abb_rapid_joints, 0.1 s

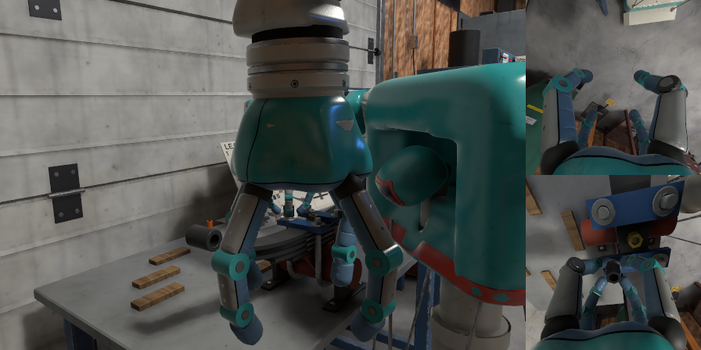R joints 75 53 -58 138 -86 98 -161, 290 -164 174, 0 0 -100, 16 99 0, 30, tips 0 -22 123, 22 0 123, 0 21 123, -22 0 123. L joints 71 89 -49 118 -73 99 -93, 375 368 259, -1 -1 -100, -78 -63 1, 77, tips 0 45 123, 45 0 123, 0 -45 123, -45 0 123. Torso joints 428. Base. Camera 424 607 381, -11 -98 -17, -99 11 -3
T_ROB_R: MoveAbsJ [74.7,52.8,-57.7,138.1,-86.0,98.2,-161.2], vmax, fine, tool0;
T_ROB_R: g_MoveTo 29.6;
T_ROB_R: Set_thumb [0.0,-21.7,123.3];
T_ROB_R: Set_index [21.7,0.0,123.4];
T_ROB_R: Set_middle [0.0,21.3,122.9];
T_ROB_R: Set_ring [-21.6,0.0,122.6];
T_ROB_L: MoveAbsJ [70.9,89.0,-49.1,117.6,-73.1,99.0,-93.1], vmax, fine, tool0;
T_ROB_L: g_MoveTo 76.7;
T_ROB_L: Set_thumb [0.0,45.0,122.8];
T_ROB_L: Set_index [44.7,0.0,123.2];
T_ROB_L: Set_middle [0.0,-45.2,123.2];
T_ROB_L: Set_ring [-45.3,0.0,123.2];
Set_torso [427.8];
Set_base [0.0,0.0,0.0];

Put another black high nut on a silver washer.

T_ROB_R: MoveAbsJ [74.6,52.7,-57.4,138.1,-86.0,98.4,-168.1], vmax, fine, tool0;
T_ROB_R: g_MoveTo 29.8;
T_ROB_R: Set_thumb [0.0,-21.8,123.3];
T_ROB_R: Set_index [21.5,0.0,122.7];
T_ROB_R: Set_middle [0.0,21.4,122.8];
T_ROB_R: Set_ring [-21.4,0.0,122.6];
T_ROB_L: g_MoveTo 76.5;
T_ROB_L: Set_thumb [0.0,45.4,122.8];
T_ROB_L: Set_index [44.5,0.0,123.2];
T_ROB_L: Set_middle [0.0,-45.0,123.2];
T_ROB_L: Set_ring [-45.0,0.0,123.2];
